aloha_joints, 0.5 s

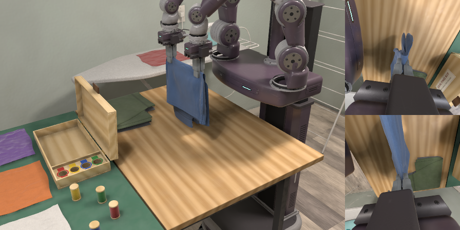R joints 9 -2 6 132 0 44 -99, 311 -229 1103, 0 0 -100, 100 0 0, 7. L joints -41 8 10 114 0 49 130, 309 -26 1105, -1 0 -100, 100 0 -1, 8. Torso joints 759. Base. Camera 1006 1015 1615, -42 -77 -48, -86 50 -4
[-0.711, 0.136, 0.168, 1.985, 0.002, 0.858, 2.277, 0.08, 0.157, -0.036, 0.097, 2.308, 0.000, 0.770, -1.728, 0.08, 0.759, 0.000, 0.000, 0.000]

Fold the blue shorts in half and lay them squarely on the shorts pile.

[-0.712, 0.136, 0.168, 1.985, -0.002, 0.863, 2.283, 0.06, 0.154, -0.037, 0.096, 2.308, -0.004, 0.769, -1.721, 0.07, 0.759, 0.000, 0.000, 0.000]
